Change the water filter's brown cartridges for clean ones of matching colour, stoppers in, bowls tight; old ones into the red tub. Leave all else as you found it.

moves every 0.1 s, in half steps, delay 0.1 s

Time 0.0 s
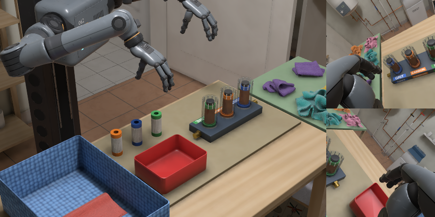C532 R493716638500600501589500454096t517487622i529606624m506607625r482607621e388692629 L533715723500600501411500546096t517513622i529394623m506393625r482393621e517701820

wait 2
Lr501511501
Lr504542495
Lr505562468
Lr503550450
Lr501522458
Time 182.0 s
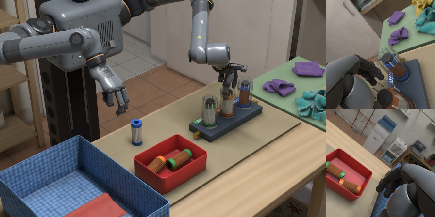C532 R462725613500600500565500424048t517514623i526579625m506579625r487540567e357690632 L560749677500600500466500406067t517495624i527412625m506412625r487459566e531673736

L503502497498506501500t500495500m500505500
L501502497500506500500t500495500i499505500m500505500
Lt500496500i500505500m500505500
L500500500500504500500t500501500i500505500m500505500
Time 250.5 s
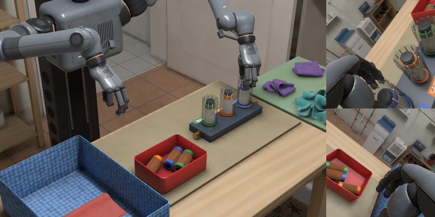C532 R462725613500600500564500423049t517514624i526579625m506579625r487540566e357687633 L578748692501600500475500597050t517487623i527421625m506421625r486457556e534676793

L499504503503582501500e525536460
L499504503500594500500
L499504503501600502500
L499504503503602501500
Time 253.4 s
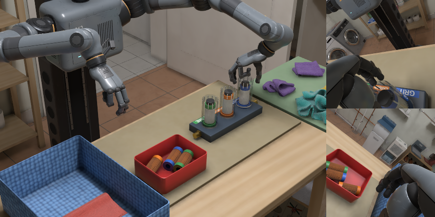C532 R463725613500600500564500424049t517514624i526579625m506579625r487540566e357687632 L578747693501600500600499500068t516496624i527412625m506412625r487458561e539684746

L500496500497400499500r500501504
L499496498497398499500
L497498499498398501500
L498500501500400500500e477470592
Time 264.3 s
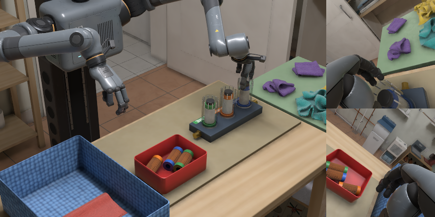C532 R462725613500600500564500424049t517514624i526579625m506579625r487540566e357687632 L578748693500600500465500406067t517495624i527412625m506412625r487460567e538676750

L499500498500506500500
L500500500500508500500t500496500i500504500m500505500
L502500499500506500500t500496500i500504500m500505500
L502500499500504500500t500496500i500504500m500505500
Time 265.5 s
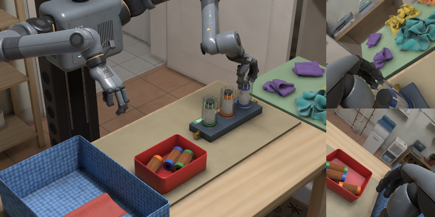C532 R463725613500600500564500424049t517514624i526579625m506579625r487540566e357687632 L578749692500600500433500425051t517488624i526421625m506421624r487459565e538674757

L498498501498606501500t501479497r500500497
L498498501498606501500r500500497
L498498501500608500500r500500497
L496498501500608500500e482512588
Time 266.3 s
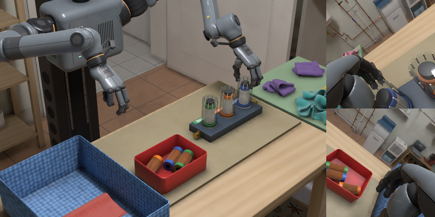C532 R463725613500600500564500424049t517514624i526579625m506579625r487540566e357687632 L578749692501600501432500574050t516487624i526421624m506421624r487459557e535677793

L501498502499570503500
L501498504500568500500
L501498504500568500500
L501500502501572502500e517518472
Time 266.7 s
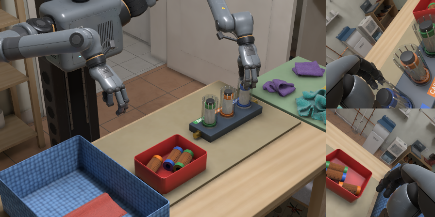C532 R462725613500600500564500423049t517514624i526579625m506579625r487540566e357687633 L578749692501600500479500598050t517488624i526421625m506421624r486458557e534677793

L501500502501578502500
L501500502501586502500
L501500502501596502500
L503500501501604502500
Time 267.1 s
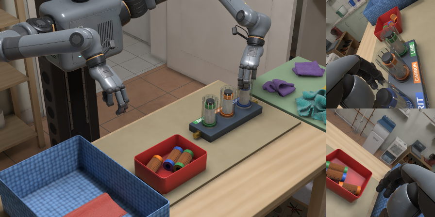C532 R462725613500600500564500424049t517514624i526579625m506579625r487540566e357687633 L578749692501600500531500595050t517488624i526421625m506421624r486458557e539681785

L503500501501608502500
L503500501503608501500
L503500501503608501500e495528380
L503500501503604501500
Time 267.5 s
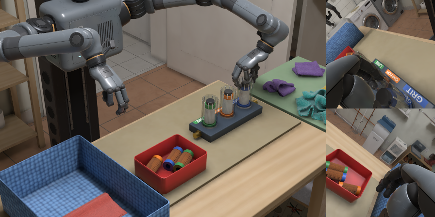C532 R463725613500600500564500424049t517514624i526579625m506579625r487540566e357687632 L577749692500600499594500534050t517488624i526421625m506421624r486458557e543689763

L503500501502592499500e481512407
L501500502502580499500
L500502500502576499500e476488438
L500502500502570499500e473468442
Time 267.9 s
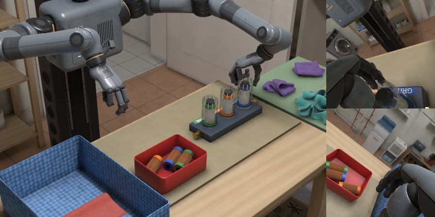C532 R462725613500600500564500424049t517514624i526579625m506579625r487540566e357687632 L577749692500600499595500468050t517488624i526422625m506421624r486458557e540692744

L500500500502556499500
L500500500502532499500e491488482
hold
hold
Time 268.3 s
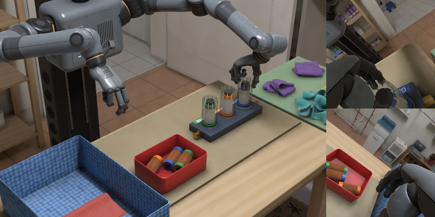C532 R462725613500600500564500424049t517514624i526579625m506579625r487540566e357687632 L577749692500600499579500439050t517488624i526422625m506421624r486458557e536687736

hold
L500498500t500486498i499507499m500508498
Lt500497500i500502500m500502500
L500496500t500501500i500499500m500499500
L500496500500496500500t500501500i500499500m500499500
L500496500500480500500t500501500i500498500m500498500
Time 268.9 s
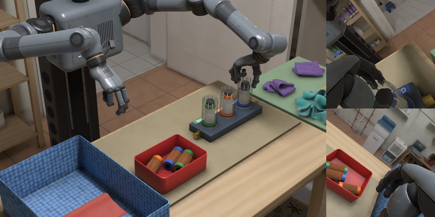C532 R463725613500600500564500424049t517514624i526579625m506579625r487540566e357687632 L577749692500600500579500439052t517489624i526421625m506421625r486458557e536687736

L500498500500458500500t500502500i500498500m500498500
L501500502500430500500t500506500i501492500m500494500r500501502e509496522
L501500502500408500500i501492500m500493500r500501505
L501498502500400500500t500503500i501495500r500502506
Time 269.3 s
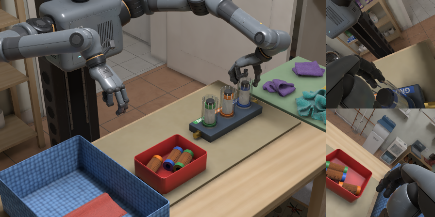C532 R462725613500600500564500423049t517514624i526579625m506579625r487540566e357687632 L577749692500600500594500466059t517492624i527416625m506417625r487458557e537687738

L499500503500400500500r500501506e528492607
L498498501498400501500r500501505
L500496500497398499500
L498496501497398499500r500500502
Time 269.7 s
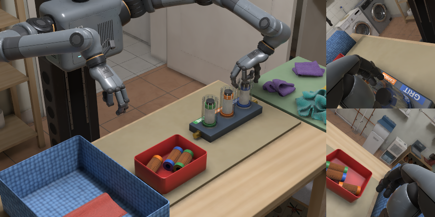C532 R463725613500600500564500424049t517514624i526579625m506579625r487540566e357687632 L578749692501600501595499531068t517495624i527411625m506412625r487460564e542684759

L498498501498398501500
L498500501498398501500
L498500501499402498500
L498500501499414498500
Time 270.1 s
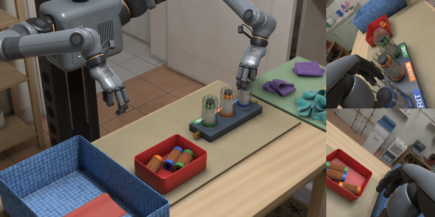C532 R463725613500600500564500424049t517514624i526579625m506579625r487540566e357687632 L578749693500600501537499593068t517495624i527411625m506412625r487460566e539679781

L497498499497426499500
L497500499497432499500e482488532
L497500499499434498500
L497498499499434498500e495508519
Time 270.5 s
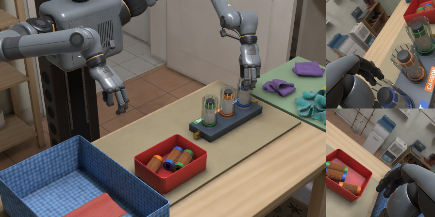C532 R463725613500600500564500424049t517514624i526579625m506579625r487540566e357687632 L578748693500600501485499599068t517495624i527411625m506412625r487460567e534675792

L497500497498432501500
L500500500498424501500
L499500498499414498500
L499500498499408498500
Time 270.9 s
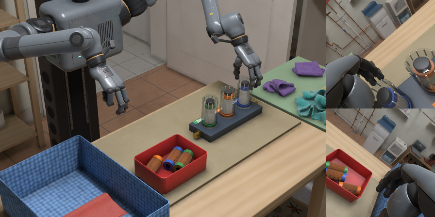C532 R463725613500600500564500424049t517514624i526579625m506579625r487540566e357687632 L578749693499600501432499573068t517495624i527411625m506412625r487460567e534677794

L501500497499402498500
L502500499500400500500
L502500499500398500500
L500500500500398500500
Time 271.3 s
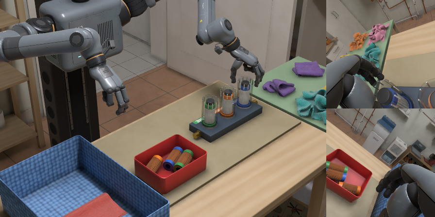C532 R462725613500600500564500424049t517514624i526579625m506579625r487540566e357687632 L578748693500600500400500510068t517495624i527411625m506412625r487460567e537675782

L500500500503400501500
L500502500503398501500e498494400
L500502500503398501500
L498498501501410502500e491504422
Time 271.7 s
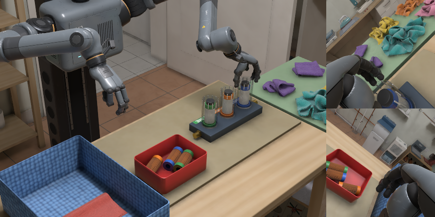C532 R463725613500600500564500424049t517514624i526579625m506579625r487540566e357687632 L578749693500600500422500438068t517495624i527411625m506412625r487460567e539675763

L498500501501428502500
L500498500500456500500
hold
L498500501
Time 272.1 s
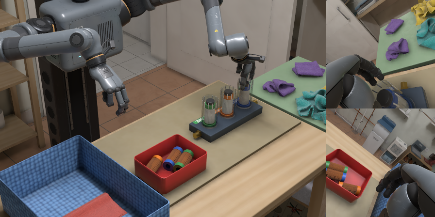C532 R463725613500600500564500424049t517514624i526579625m506579625r487540566e357687632 L578748693500600500465500406068t517495624i527411625m506412625r487460567e538676750

hold
Lt500499500i500499500m500501500
L502500499502502499500t500495500i500503500m500505500
L502502499502506499500
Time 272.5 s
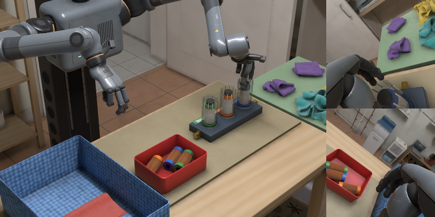C532 R463725613500600500564500424049t517514624i526579625m506579625r487540566e357687632 L578748693500600500465500406068t517495624i527411625m506412625r487460567e538676750

L499502498500508500500t500495500m500505500
L499502498500506500500t500496500i500503500m500505500
L500502500500504500500t500496500i500503500m500505500
L500502500500504500500t500501500i500504500m500505500
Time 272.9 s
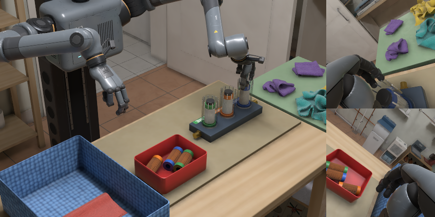C532 R463725613500600500564500424049t517514624i526579625m506579625r487540566e357687632 L578749692500600501462500408058t517490624i527414625m506417625r487460567e538676750

L500500500500506500500i500504500m500500499
L500500500500506500500i500504500m500499500
L500500500500520500500i500505500
L500500500500538500500i500501500
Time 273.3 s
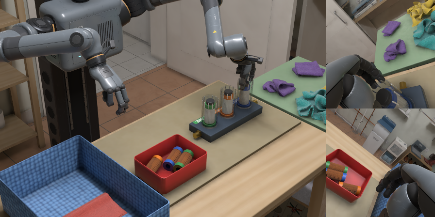C532 R463725613500600500564500424049t517514624i526579625m506579625r487540566e357687632 L578749692500600501458501409055t517491624i527419625m506419624r487460567e538676751

L498500501498564501500t500489499i500505499m500505499r500500499e504484550
L498498501498588501500t502473496i499512498m500513497r500500497
L498498501500600500500t503461491i499519496m500519495
L498498501500602500500t503462490i498520496r500500497
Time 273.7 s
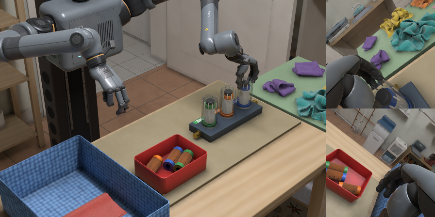C532 R463725613500600500564500424049t517514624i526579625m506579625r487540566e357687632 L578749692500600501428500431052t517488623i527421625m506420625r487460566e539674761

L498498501498604501500t503461489i498522495m500521494r500500497e493504599
L498498501498604501500r500500497
L498498501497604499500r500500497
L499498503498602501500r500500497
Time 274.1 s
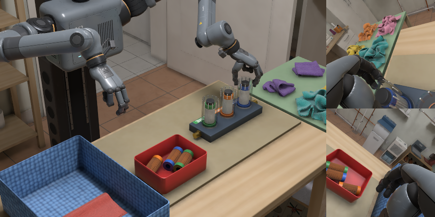C532 R463725613500600500564500424049t517514624i526579625m506579625r487540566e357687632 L578749692500600501400500502049t517486624i526421625m506421624r487460562e538675782

L499498503498596501500
L499498503498586501500r500499498
L499498503500580500500e492494514
L501498502500574500500
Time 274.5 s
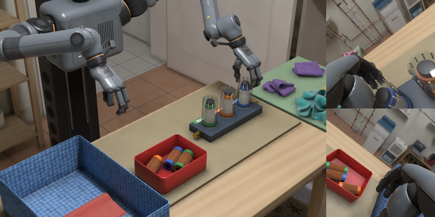C532 R463725613500600500564500424049t517514624i526579625m506579625r487540566e357687632 L578750692500600500433500575049t516486624i526421625m506420625r487460558e534678794

L501498502500568500500r500499499
L501498502500566500500
L501498502501570502500e514516475
L501498502501574502500e522532468
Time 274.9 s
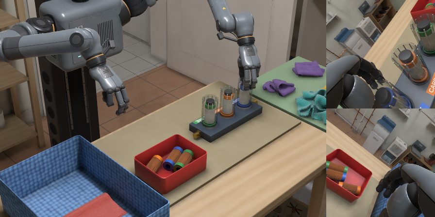C532 R462725613500600500564500423049t517514624i526579625m506579625r487540566e357687633 L578750692501600500482500598049t516486624i526421625m506421624r487458557e535677792

L501498502499580503500
L501498502499592503500
L500498500500596500500
L500498500500584500500
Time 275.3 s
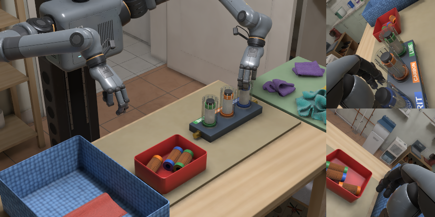C532 R463725613500600500564500424049t517514624i526579625m506579625r487540566e357687633 L578750692500600500542500591049t516486624i526421625m506421625r487458557e540683782

L500498500501568502500
L500498500501552502500
L500498500500542500500
L501498502500538500500e502508454
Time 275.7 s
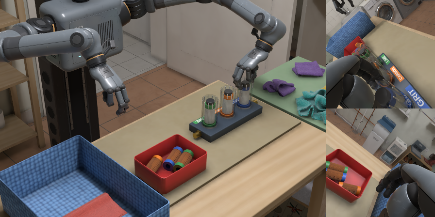C532 R463725613500600500564500424049t517514624i526579625m506579625r487540566e357687632 L578750692500600499582501557049t516486624i526421625m506421625r487458557e543689768

L501498502503536501500
L500498500502536499500
L500498500500536500500
L499498503500536500500
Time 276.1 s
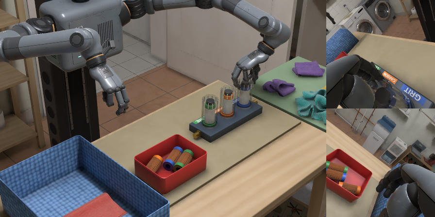C532 R463725613500600500564500424049t517514624i526579625m506579625r487540566e357687632 L578750692500600500595500532049t517486624i526421625m506421625r487458557e543691759

L499498503500534500500
L500498500501524502500
L500500500501516502500
L499500503500514500500e496496484
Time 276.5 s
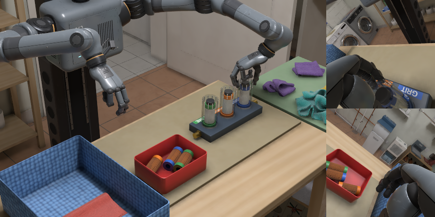C532 R463725613500600500564500423049t517514624i526579625m506579625r487540566e357687632 L578750692500600499599500511049t518486624i526421625m506421625r487458557e542693752

L499498503500496500500
hold
hold
L500500500
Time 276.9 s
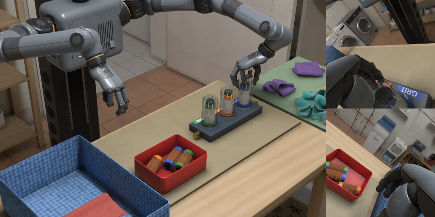C532 R463725613500600500564500424049t517514624i526579625m506579625r487540566e357687632 L578750692500600499600500509049t517486624i526421625m506421625r487458557e542692752

hold
L500498500500510500500
L500498500500530500500
L500500500501536502500
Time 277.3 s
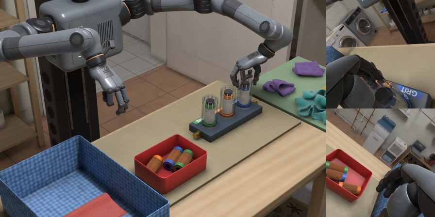C532 R463725613500600500564500424049t517514624i526579625m506579625r487540566e357687632 L578750692500600499600500506049t518486624i526421625m506421625r487458557e542692751

L501498502501522502500t500461489i498522496m500520494r500499500
hold
hold
L499500503500510500500
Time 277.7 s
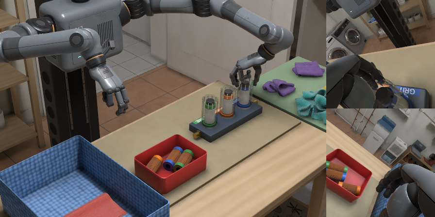C532 R462725613500600500564500424049t517514624i526579625m506579625r487540566e357687632 L578750692499600500600501491049t521486624i526421625m506422625r486457557e541693747

L501500502500518500500t497461489
hold
L501500504500508500500
Lt494461488
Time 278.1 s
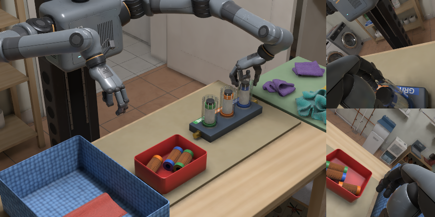C532 R462725613500600500564500423049t517514624i526579625m506579625r487540566e357687633 L577750692500600499599500485049t522486624i527421625m506422625r486457557e540694745

hold
Lt494470493i499517497m500515496
L501498504t497490499i500506499m500505499
Lt500501500i500499500m500499500
L500496504t500501500i500499500m500499500
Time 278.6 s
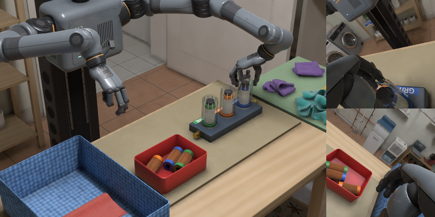C532 R462725613500600500564500424049t517514624i526579625m506579625r487540566e357687632 L578750692500600499599500485051t523487624i527420625m506421625r486457557e540693745

Lt500502500i500499500m500499500
L500496500t500502500i500498500m500499500
L500492500t499506500i500495500m500495500r500501501
L500478500t497509500i501490500m500489500r500501505
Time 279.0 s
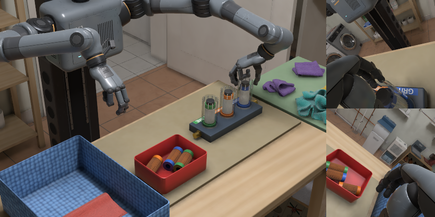C532 R463725613500600500564500424049t517514624i526579625m506579625r487540566e357687632 L578749692500600499599500483056t522490624i527417625m506418625r486457557e540693745

L498460501500498500500t496509500i501490500m500488500r500502506
L495438504500482500500t496506500i501495500m500494500r500502506
L490426508502462499500t497502500r500501505
L481432512500440500500
